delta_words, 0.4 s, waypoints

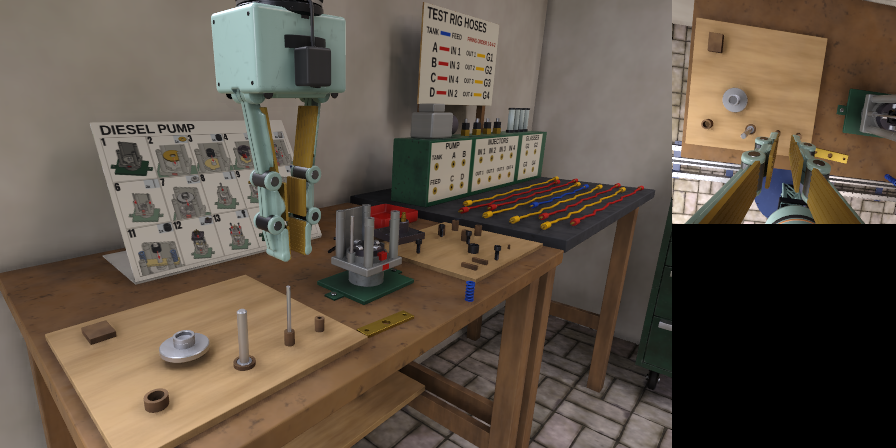R -55 147 486, 1 100 3, 72 -3 69, 19. Camera 283, 0 26 97, 100 -1 0

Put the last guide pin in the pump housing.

R left 4 down 12 near 10 tipnear 2 tipleft 1
